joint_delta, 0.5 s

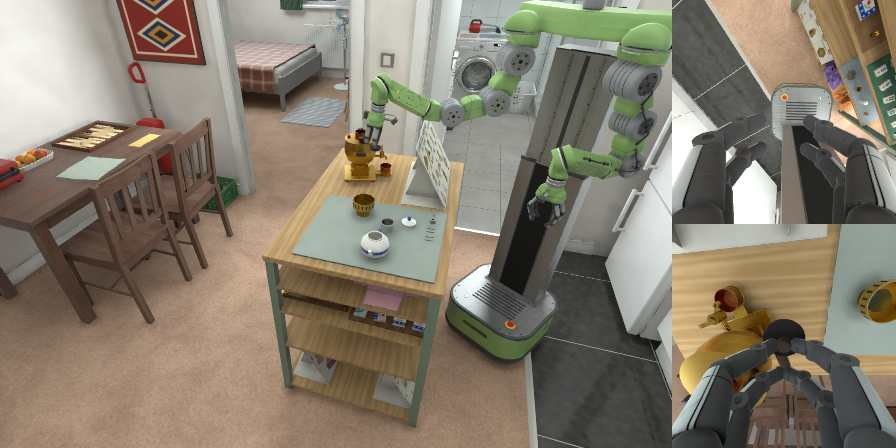R joints 39 16 48 55 117 145 50, 483 -548 1087, 4 -14 -99, 85 52 -4, 10, tips 19 -12 146, 18 14 146, -18 4 146, -18 -6 146. L joints -21 -29 -1 139 126 140 -123, 238 133 935, 0 0 -100, 0 -100 0, 40, tips 18 28 146, 18 -28 146, -18 -28 146, -18 28 146. Torso joints 844. Base. Camera 1596 585 1794, -51 -63 -58, -77 63 -2

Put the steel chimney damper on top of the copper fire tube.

R615665430406565458424490t500512494i500481492m500480489r500519490 L501500500500500500499499t500500500i500500500m500500500r500500500 B500500500
